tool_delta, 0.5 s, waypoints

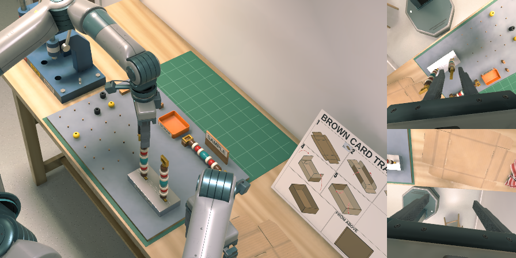R 97 1207 715, 0 100 0, 55 0 -84, 128. L -72 1259 1119, 0 100 0, -21 0 98, 40. Base. Camera 1480, 4 74 68, 100 -5 0

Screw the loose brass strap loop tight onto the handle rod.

R500500500 L500501500501501357500 B500500500
